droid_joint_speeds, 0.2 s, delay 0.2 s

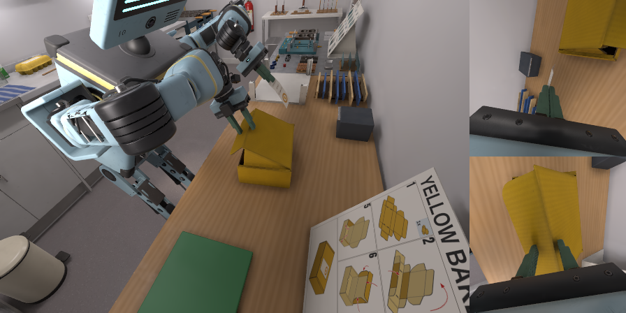R joints 137 18 -95 119 79 -85 7, 452 -13 140, 45 4 -89, 89 9 45, 39. L joints 150 54 -102 138 66 -81 -3, 484 206 209, 71 0 -70, -70 -1 -71, 0. Torso joints 379. Base. Camera 645 -554 533, -31 68 -67, 94 33 -9

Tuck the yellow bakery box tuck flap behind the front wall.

[-0.01, 0.00, -0.01, -0.01, -0.01, 0.01, -0.01, 0.65, 0.00, 0.00, 0.00, 0.00, 0.00, 0.00, 0.00, 1.00, 0.000, 0.000, 0.000, 0.00]
